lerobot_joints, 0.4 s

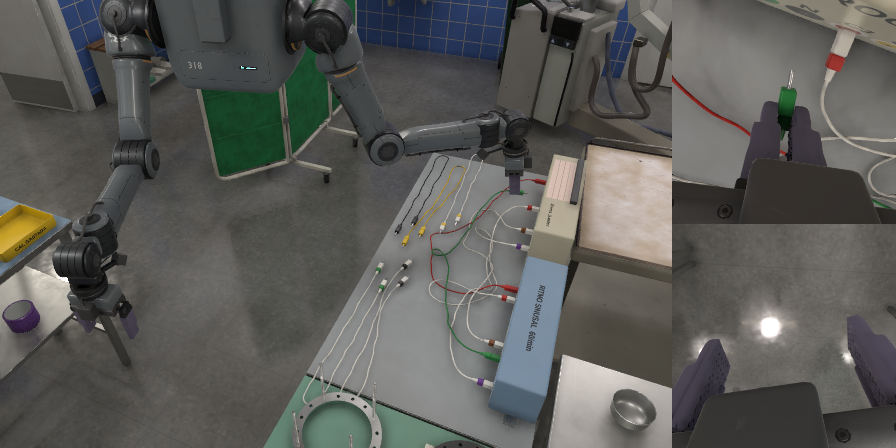R joints 29 -5 -10 67 3 -96 8, 585 -149 101, 0 0 -100, 0 -100 0, 94. L joints -2 18 113 79 -6 -87 -21, -107 756 76, 2 19 -98, 100 -10 0, 11. Torso joints 591. Base. Camera 1197 503 996, -75 -17 -65, -19 98 -3
{"right_j1.pos": 28.5, "right_j2.pos": -4.9, "right_j3.pos": -9.6, "right_j4.pos": 67.2, "right_j5.pos": 3.2, "right_j6.pos": -96.1, "right_j7.pos": 7.5, "right_grip.pos": 100, "left_j1.pos": -2.4, "left_j2.pos": 17.9, "left_j3.pos": 112.6, "left_j4.pos": 79.0, "left_j5.pos": -6.4, "left_j6.pos": -87.0, "left_j7.pos": -21.0, "left_grip.pos": 12, "t1.pos": 590.7, "forward.pos": 0.0, "left.pos": 0.0, "turn_left.pos": 0.0}

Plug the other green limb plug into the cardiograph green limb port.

{"right_j1.pos": 28.6, "right_j2.pos": -4.9, "right_j3.pos": -9.6, "right_j4.pos": 67.2, "right_j5.pos": 3.2, "right_j6.pos": -96.1, "right_j7.pos": 7.6, "right_grip.pos": 100, "left_j1.pos": -8.1, "left_j2.pos": 26.7, "left_j3.pos": 118.2, "left_j4.pos": 61.5, "left_j5.pos": -10.5, "left_j6.pos": -80.1, "left_j7.pos": -28.3, "left_grip.pos": 0, "t1.pos": 590.7, "forward.pos": 0.1, "left.pos": 0.1, "turn_left.pos": 0.0}
